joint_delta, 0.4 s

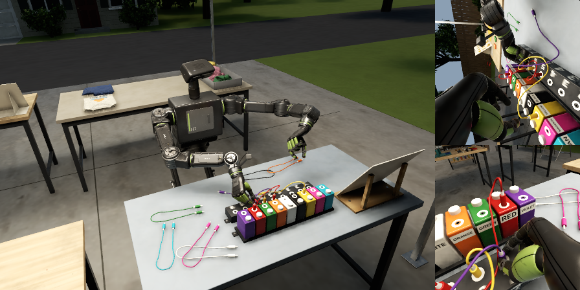R joints 74 7 -80 71 22 -71 129, 676 37 58, 47 48 -74, 71 -70 0, 0, tips 16 36 124, 17 56 125, 7 45 63, -10 43 56, -22 42 51. L joints 91 50 -71 62 122 -68 -109, 646 290 219, 70 -14 -70, 20 98 0, 13, tips 16 -27 124, 15 -67 125, 6 -43 74, -10 -40 66, -21 -39 59. Torso joints 356. Base. Camera 1576 -479 935, -81 32 -49, 39 92 -4

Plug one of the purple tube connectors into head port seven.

R502498502500506493494500t503529486i505470484m500500501r500500500l500500500 L500501500501500500501499t500500500i500500500m500500500r500500500l500500500 B500500500
